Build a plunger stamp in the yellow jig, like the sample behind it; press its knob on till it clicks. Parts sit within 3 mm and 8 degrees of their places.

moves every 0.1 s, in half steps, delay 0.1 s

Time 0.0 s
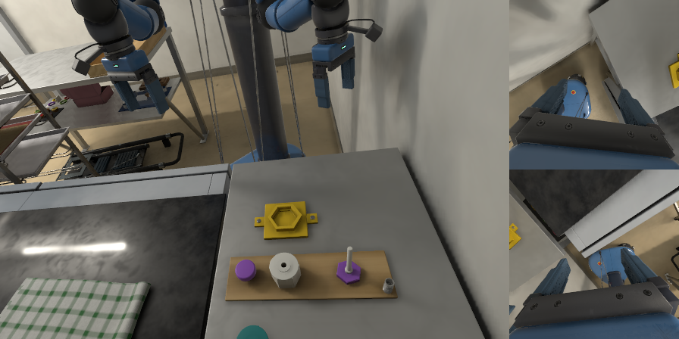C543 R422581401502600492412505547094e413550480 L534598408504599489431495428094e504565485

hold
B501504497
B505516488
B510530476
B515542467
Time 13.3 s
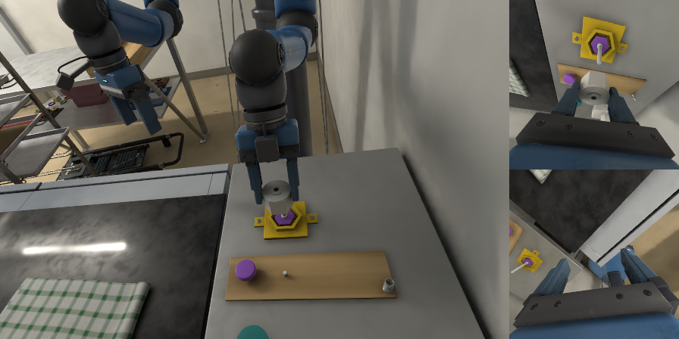C543 R423581383501600492423505563094e430550462 L493598335498594466600500494052e515562427

L502504536
L501504518
hold
hold
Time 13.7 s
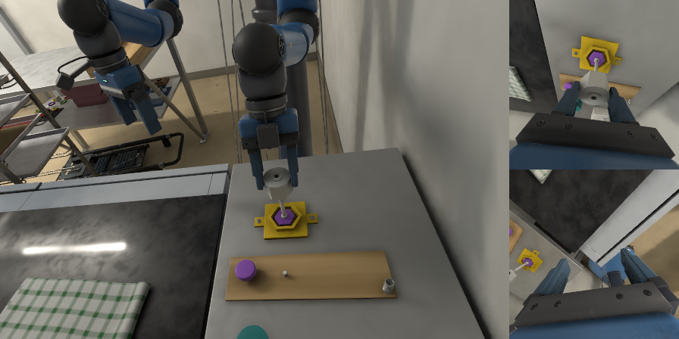C543 R423581383501600492423505563094e430550462 L494598341498594467600500494052e517564435

hold
L500512502
L502524502
L502534500
L500540500
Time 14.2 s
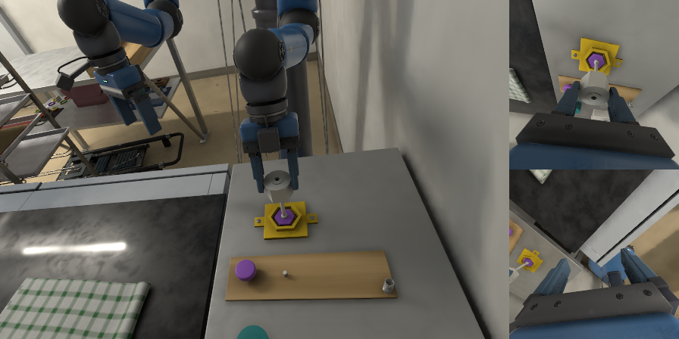C543 R423581383501600492423505563094e430550462 L494601341498594467600500494052e517564436

L500540500
L500540500
L500538500
L500538500
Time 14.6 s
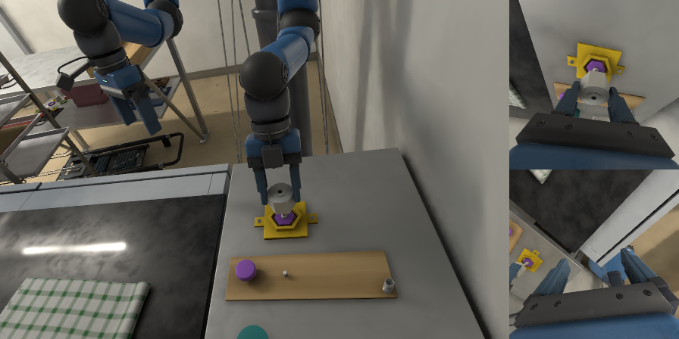C543 R423581383501600492423505563094e430550462 L494610341498594467600500494052e518564437

L500532500
L500526502
L500520502
L500514500
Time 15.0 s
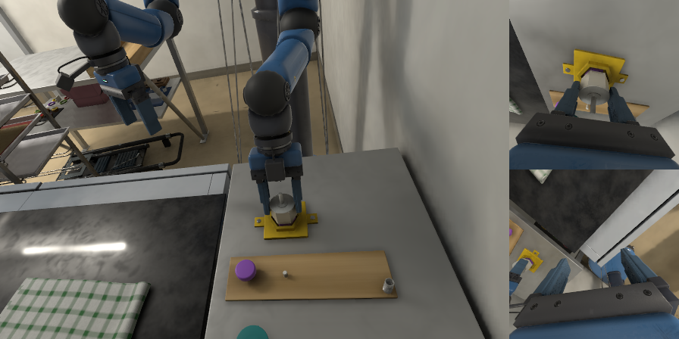C543 R423581383501600492423505563094e430550462 L494618341498594467600500494052e518564437

L500508500
L500504500
L500502500
hold
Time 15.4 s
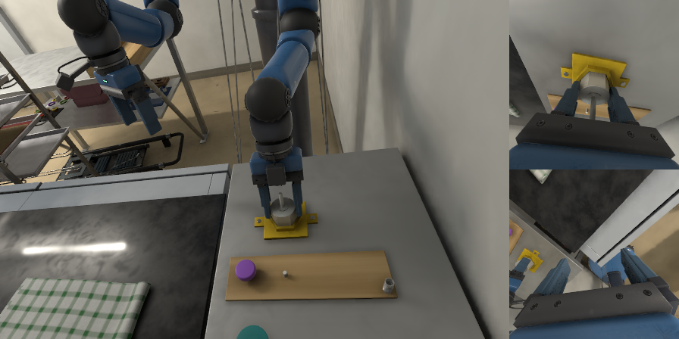C543 R423581383501600492423505563094e430550462 L494620341498594467600500494052e518564437

hold
L500500500500500500514
hold
hold
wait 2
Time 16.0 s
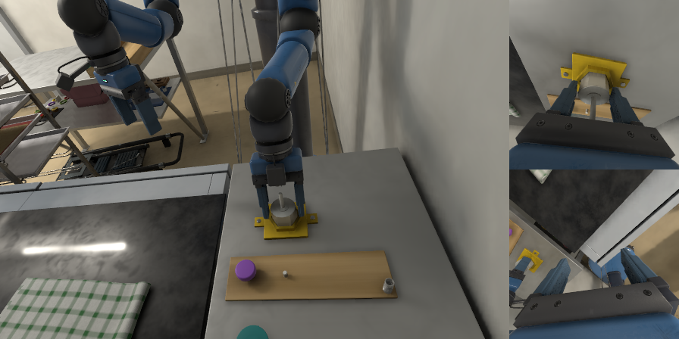C543 R423581383501600492423505563094e430550462 L494620341498594467600500494066e518564437

hold
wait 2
L500482500
L500462500
L500440502
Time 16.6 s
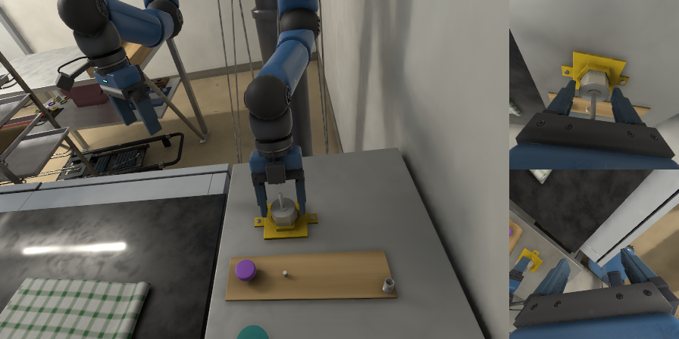C543 R423581383501600492423505563094e430550462 L494618341498594467600500494066e518564437

L502424500
L504410496
L511408487500498500464
L532428466500496500500
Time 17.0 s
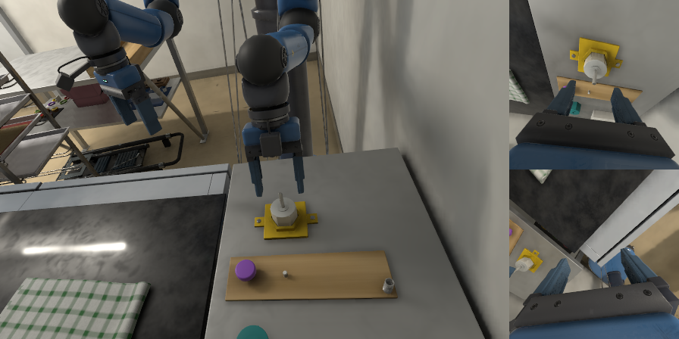C543 R423581383501600492423505563094e430550462 L495600341498594466600500494066e517564436

L556456446500492500500
L568486434500490500500
L571506428498490498500
L571514428498490498500
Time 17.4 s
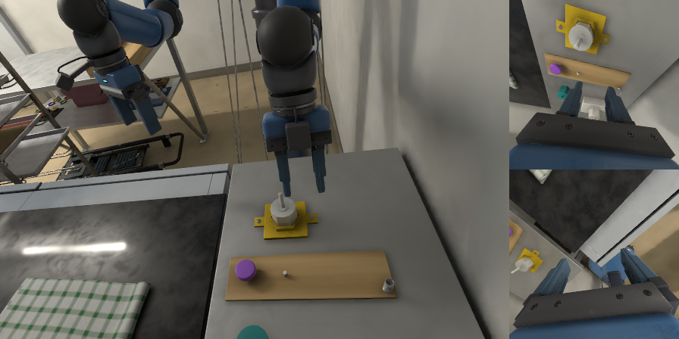C543 R423581383501600492423505563094e430550462 L507592328500594466600500500036e517562425

L571516430498490500500
L566524434498492500500
L560532440498494500500
L549544451498496500500
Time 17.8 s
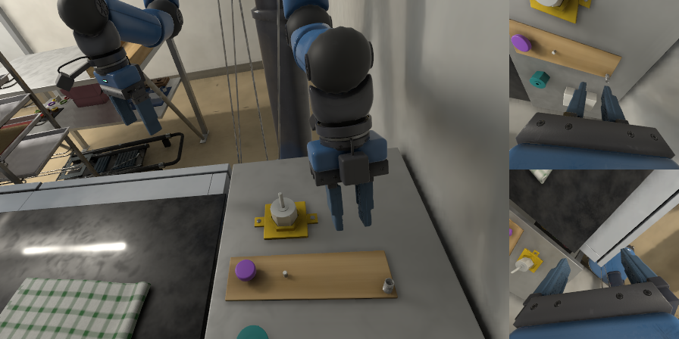C543 R423581383501600492423505563094e430550462 L522597313502594466600500507030e520558413

L539554460498496500500
L532558468
L526558476
L517548481
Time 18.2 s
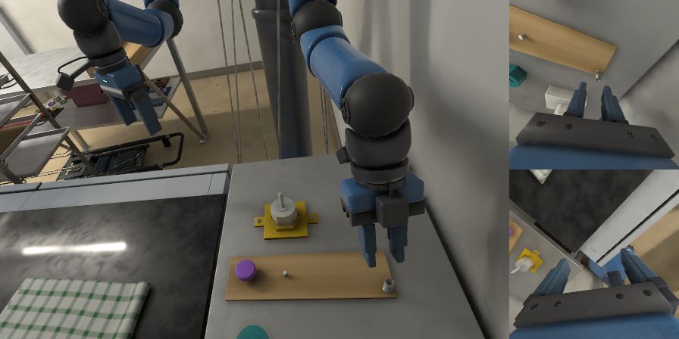C543 R423581382501600492423505563094e430550462 L531609304503594465600500509030e523554405

L511532487
L504516494
hold
hold
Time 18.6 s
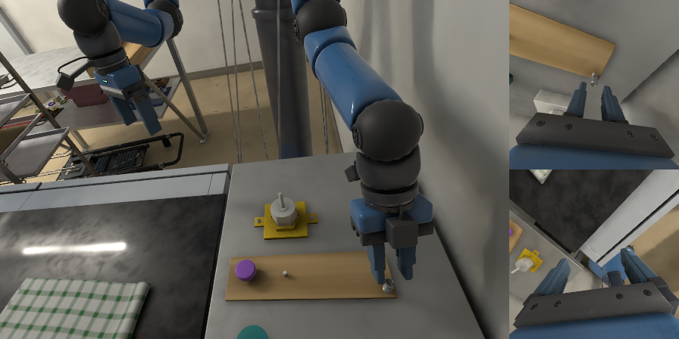C543 R423581382501600492423505563094e430550462 L533615302503594465600500509030e525553402

hold
hold
L500514498
L500530496
L500536494
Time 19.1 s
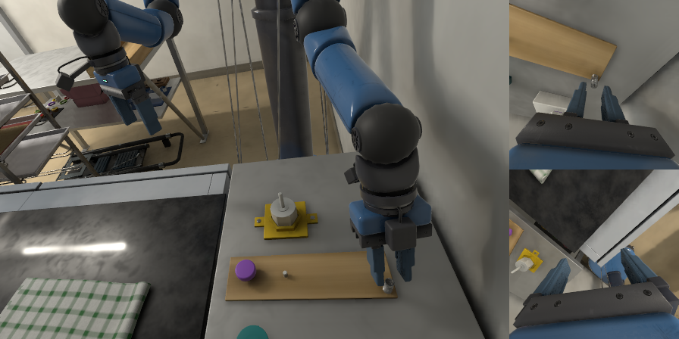C543 R423581383501600492423505563094e430550462 L533618302503594465600500509030e524552402

L500532494500500500478
L500520498
L500508500
hold
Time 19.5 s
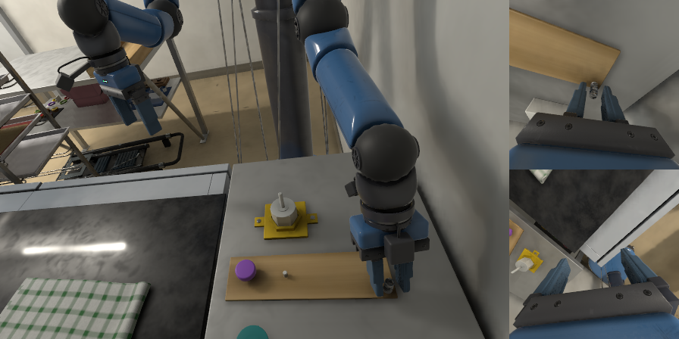C543 R423581382501600492423505563094e430550462 L533624301503594465600500509030e525551399

hold
hold
hold
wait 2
L500482500
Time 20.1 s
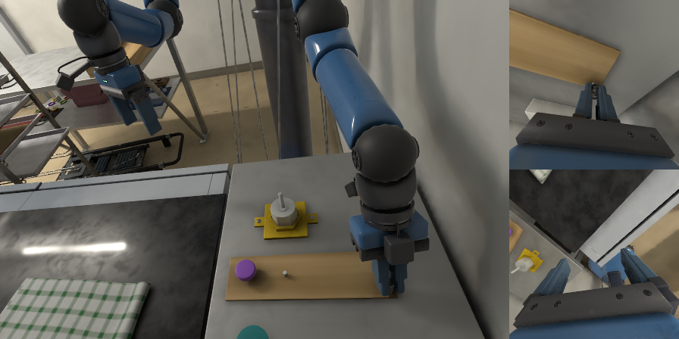C543 R423581382501600492423505563094e430550462 L533624301503594465600500509013e525551399

L498462502
L491442509500502500500
L483430519500504500500
L463434538500508500500
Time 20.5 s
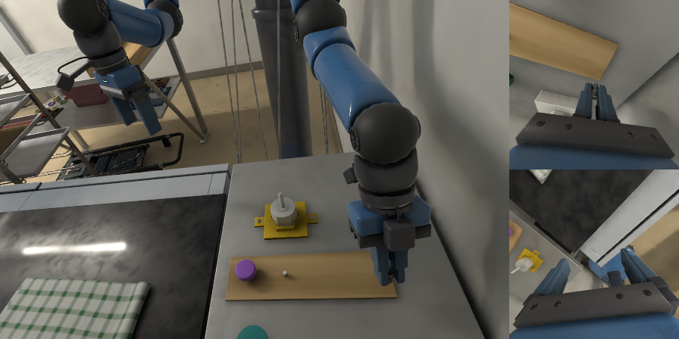C543 R423581382501600492423505563094e430550462 L532614302502594465600500508013e524552402

L446448557502512500500
L435466568502514500500
L429476574500516500500
L427482575500516500500
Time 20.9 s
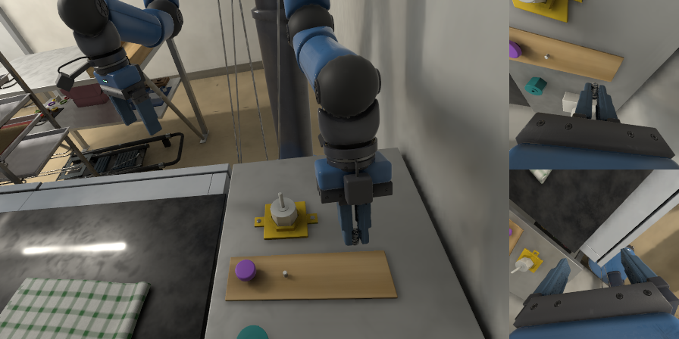C543 R423581383501600492423505563094e430550462 L520603315499594465600500498013e521558413

L429484574502516500500
L433486570502514500500
L438492566500510500500
L444498560500506500500
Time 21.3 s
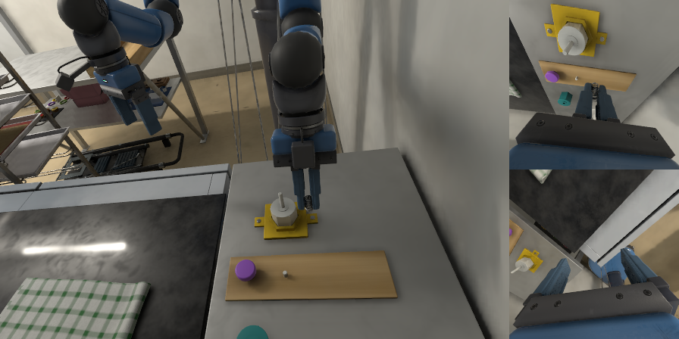C543 R423581383501600492423505563094e430549462 L504600330496594465599500488013e518562427

L450500553
L461502540500502502500
L474504526
L489504513
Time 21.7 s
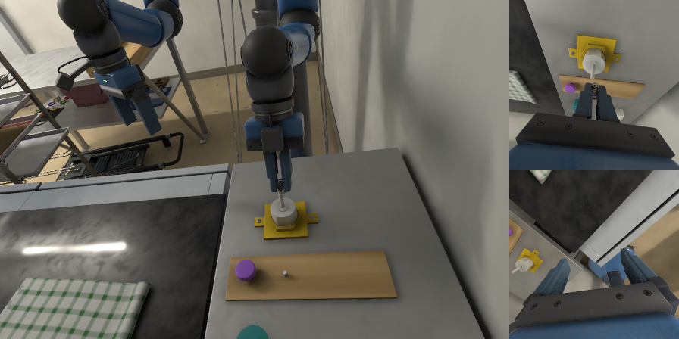C543 R423581383501600492423505563094e430550462 L495600341495594465599500486013e518564436

hold
L500500500
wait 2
L502504500
L502510500
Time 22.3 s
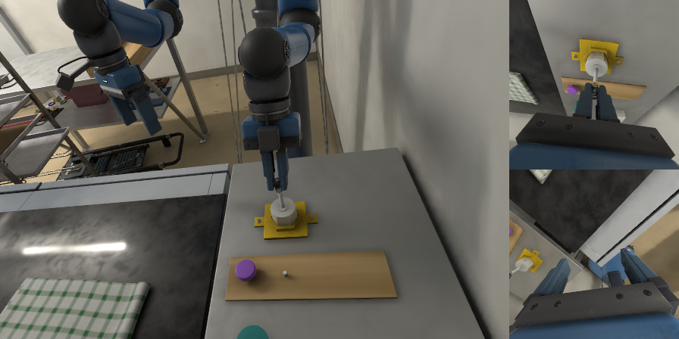C543 R423581382501600492423505563094e430550462 L494600342495594465599500485013e518564437

L502512502
L500514502
L500524500
L500532500
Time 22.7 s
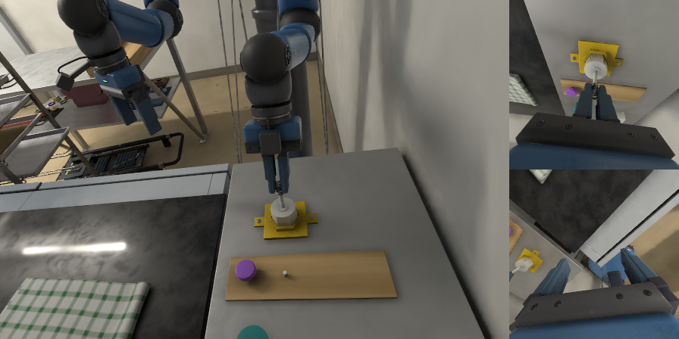C543 R423581383501600492423505563094e430550462 L494603342495594465599500485013e518564438

L500534500
L500530500
L500522502
L500516502
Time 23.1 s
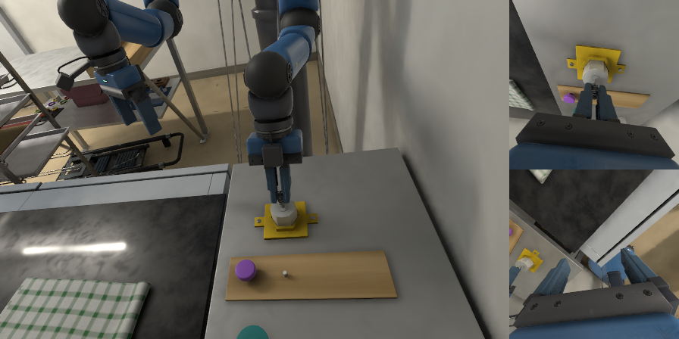C543 R423581383501600492423505563094e430550462 L494610342495594465599500485013e518564439

hold
hold
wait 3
L502498498
hold
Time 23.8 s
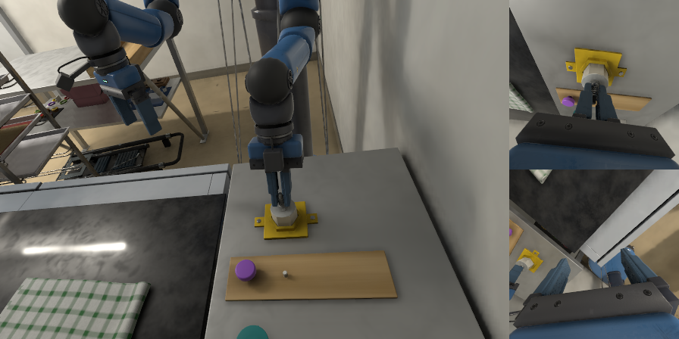C543 R423581383501600492423505563094e430550462 L494612342495594465599500485013e518564439

L500500500
hold
hold
L500498500500500500514
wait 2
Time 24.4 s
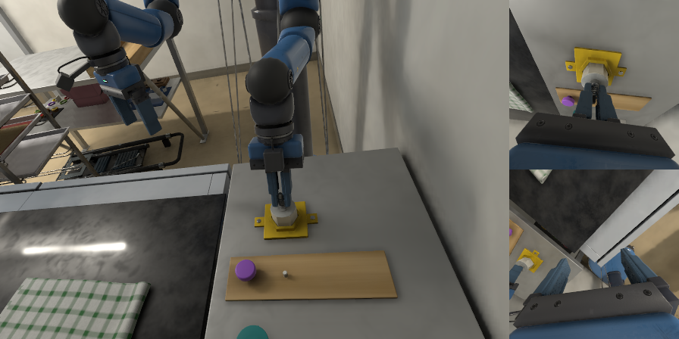C543 R423581383501600492423505563094e430550462 L494612342495594465599500485015e518564439

hold
hold
hold
L500484502
L500464500
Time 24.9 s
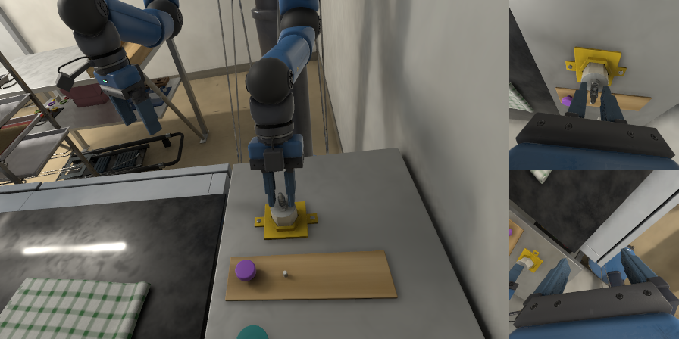C543 R423581383501600492423505563094e430550462 L494612342495594465599500485027e518564439

L498444498
L493432489502504500528
L474448464502512500500
L456476439502518498500
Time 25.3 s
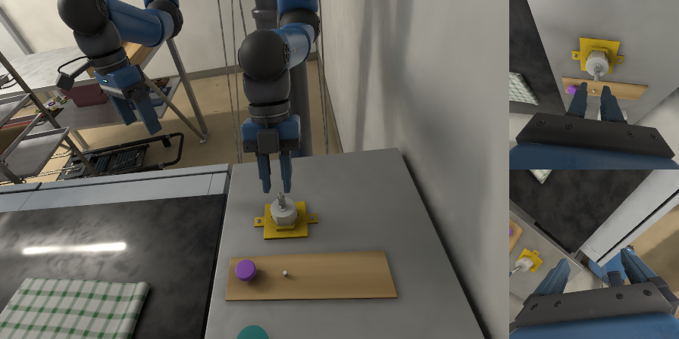C543 R423581383501600492423505563094e430550462 L493599340494594466599500483027e517564436

L449508428502520498500
L448532430500518500500
L456544441500512500500
L465548454500508500500
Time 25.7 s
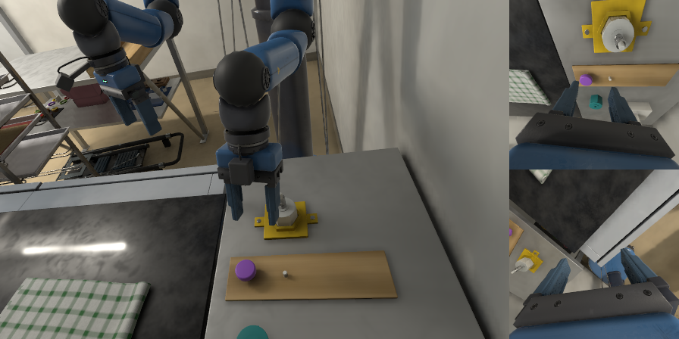C543 R423581382501600492423505563094e430550462 L481603325490594468595500470055e512560420

L473550460
L476550466
L482542475
L487530483
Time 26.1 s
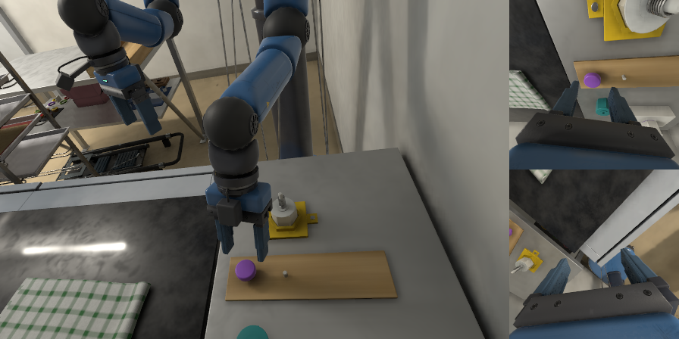C543 R423581383500600492423505563094e430550462 L475613316489594468594500467055e508556411

L495516492
hold
hold
hold
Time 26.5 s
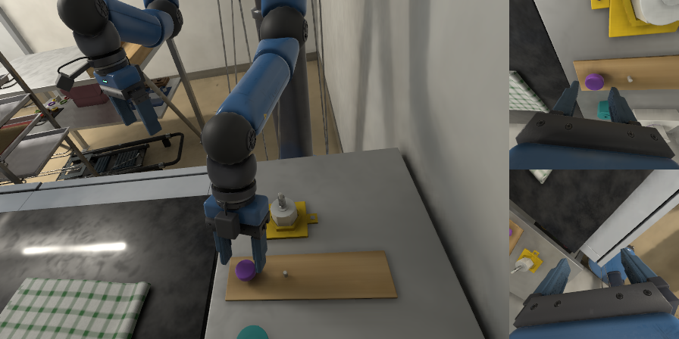C543 R423581382501600492423505563094e430550462 L474617314489594468594500467055e507555408

hold
hold
L498514498
L498528496
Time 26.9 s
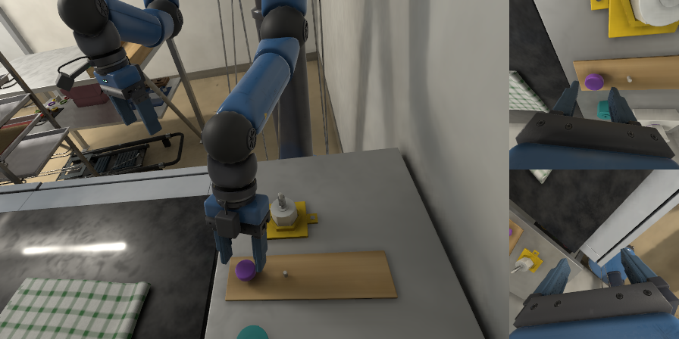C543 R423581383501600492423505563094e430550462 L474617314489594468595500467055e507555408

L498532496
L498530496500500500474
L500520498
L500508498
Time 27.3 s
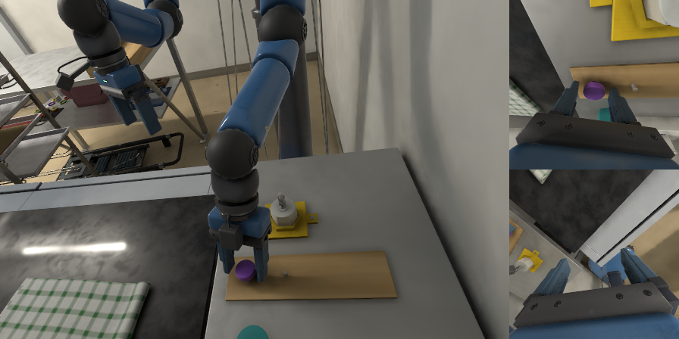C543 R423581382501600492423505563094e430550462 L474624313489594468595500467055e506554406

hold
hold
hold
hold
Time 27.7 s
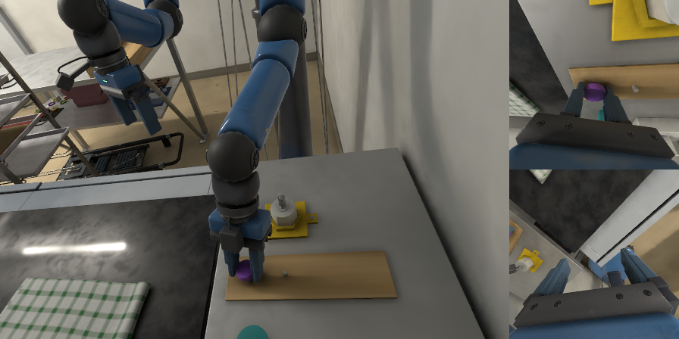C543 R423581383501600492423505563094e430550462 L474624313489594468595500467036e506553406

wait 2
L500482502500500500490
L502460502
L505436508
L515422521500498500500
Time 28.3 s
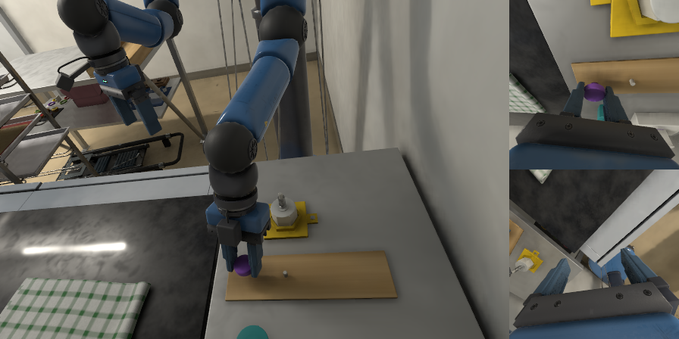C543 R423581382501600492423505563094e430550462 L474618313489594468594500467036e506554407

L529426544500496500500
L542436563500494500500
L551452574500494500500
L553470576500494500500
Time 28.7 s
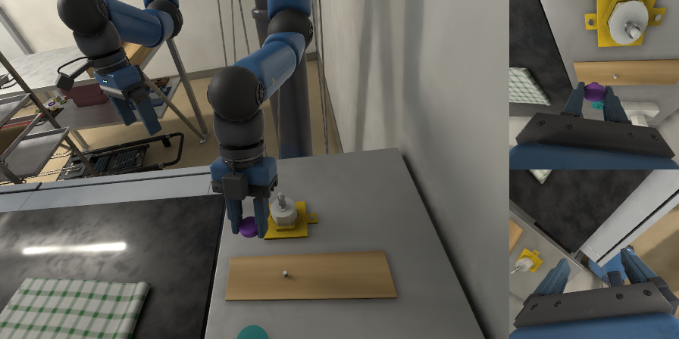C543 R423581382501600492423505563094e430550462 L481603324490594467596500470036e511559417

L549486571
L542496561502498500500
L533502546
L522504533
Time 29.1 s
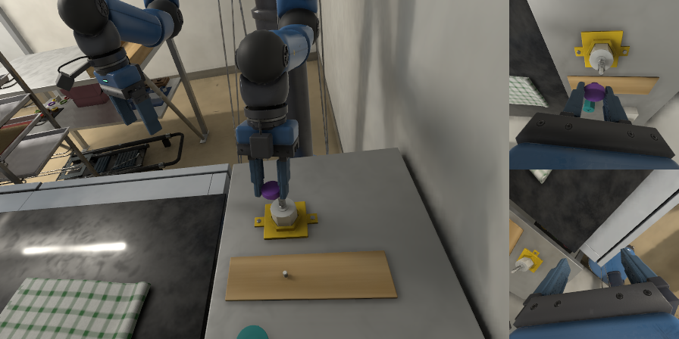C543 R423581383501600492423505563094e430550462 L491600339490594467596500473036e516563432

L511502517
L504500504
hold
L500500500
L500502500
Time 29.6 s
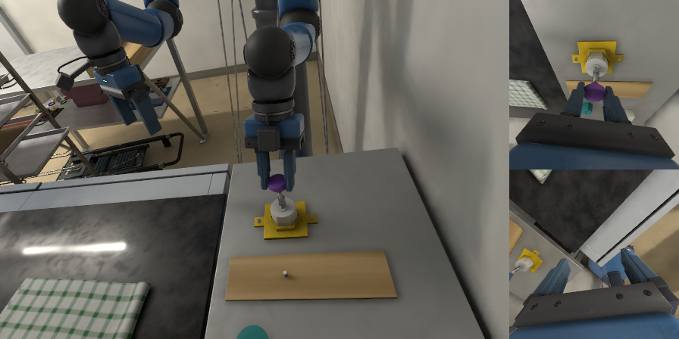C543 R423581383501600492423505563094e430550462 L494600342491594467596500473036e518564436

L500508500
L502514500
L502514500
L500512500
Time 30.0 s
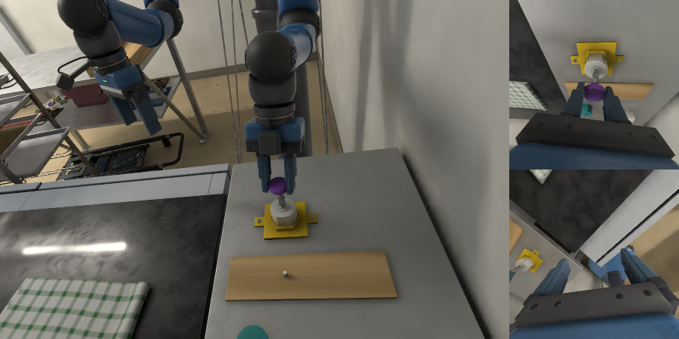C543 R423581383501600492423505563094e430550462 L494602342491594468596500473036e518564437

L500514500
L500512500
L500506500
hold
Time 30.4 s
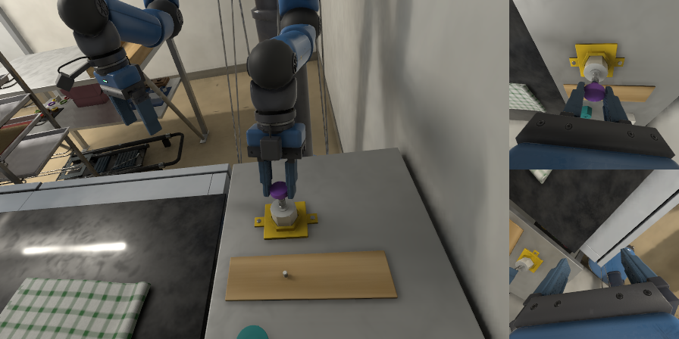C543 R423581383501600492423505563094e430550462 L494605342491594467596500473036e518564437

hold
L500506500
L500512500
L500520500
L500528500
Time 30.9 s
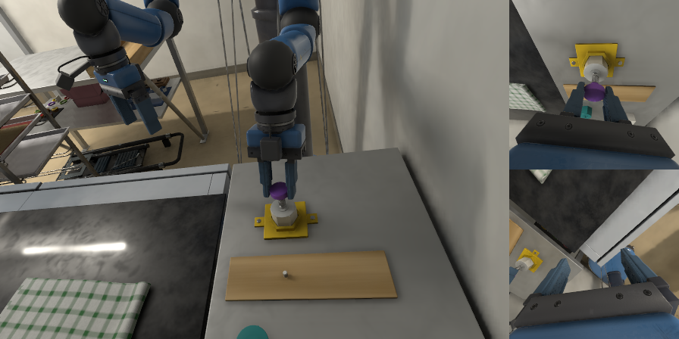C543 R423581383501600492423506563094e430549462 L494605341491594467596500473036e518564437

L500534498
L500538498
L500542498
L500544498
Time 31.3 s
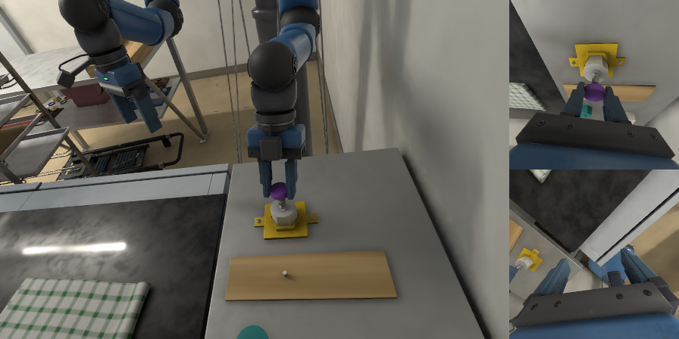C543 R423580384501600492423506563094e430549462 L494606342490593465596500473036e518564437

L500544498506500498500
L500542498
L500534498
L500524500
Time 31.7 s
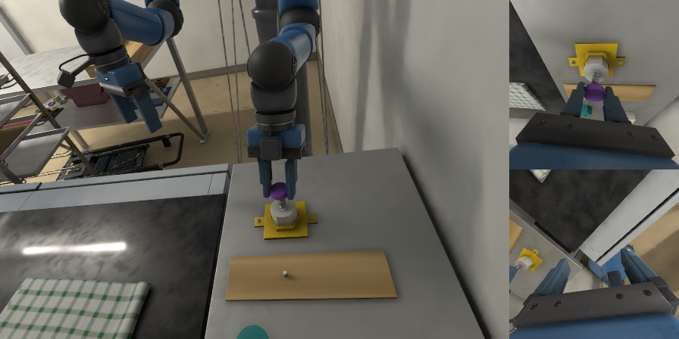C543 R423580384501600492423506563094e430550462 L494606341491593465596499473036e518564438

L500514500
L500506502
hold
L500504502
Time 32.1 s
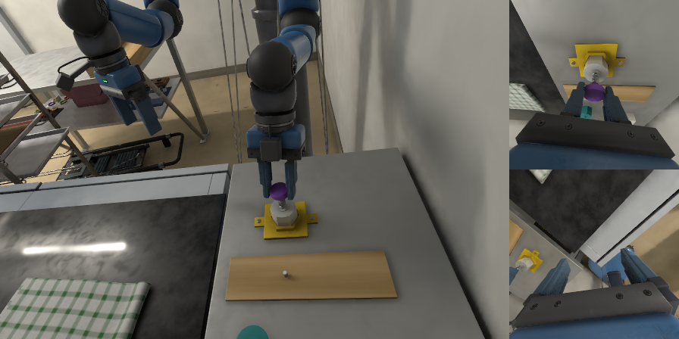C543 R423581382501600492423505563094e430550462 L494606341491594467596500473036e518564437

hold
hold
L500504500502500500515
hold
hold
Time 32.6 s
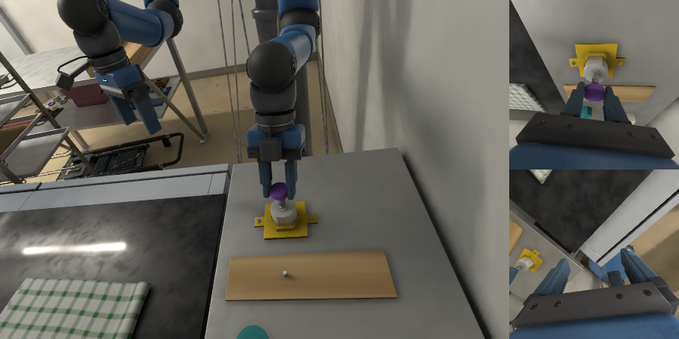C543 R423581383501600492423505563094e430550462 L494606341491594467596500473036e518564437

hold
hold
hold
hold
